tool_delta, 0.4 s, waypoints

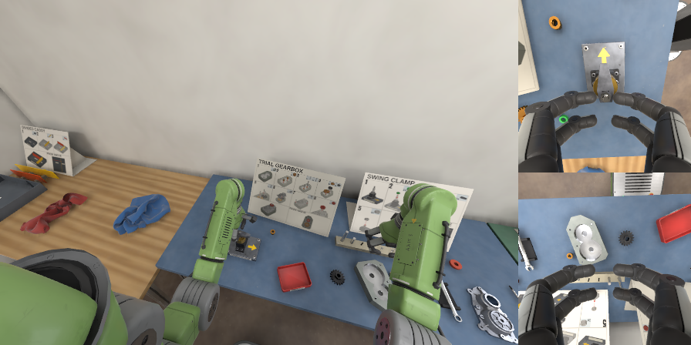R 407 604 281, 0 100 0, -97 0 24, 22, tips 18 -19 131, 18 19 130, -18 19 130, -18 -19 131. L -96 707 408, 0 100 0, -32 0 -95, 20, tips 18 18 130, 18 -18 131, -18 -18 130, -18 18 131. Base. Camera 834, 0 67 74, 100 0 0

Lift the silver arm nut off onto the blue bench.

R500500500t500500500i500500500m500500500r500500500 L507486500500499606499t500501501i500499500m500500500r500500500 B500500500
